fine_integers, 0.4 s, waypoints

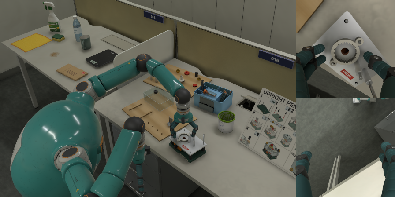R 343 -265 225, 0 0 -100, 0 100 0, 126, tips 0 -75 146, 12 74 147, -12 74 147. L 561 78 83, 2 1 -100, 98 -21 2, 72, tips 0 43 146, 12 -47 146, -12 -46 146. Base. Camera 389 -1113 1196, 1 81 -59, 100 -6 -7
34297,-26492,22515,-1,31393,-4,12610,0,-7490,14558,1152,7364,14674,-1151,7364,14674,56121,7815,8259,24333,19719,330,7237,0,4321,14562,1152,-4670,14619,-1151,-4583,14639,0,0,0

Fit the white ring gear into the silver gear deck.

34281,-26516,22515,-2,31391,1,12610,0,-7487,14559,1152,7360,14675,-1151,7360,14675,56107,7795,9504,24299,19777,385,6920,0,4347,14562,1151,-4299,14623,-1152,-4260,14639,14,-15,0
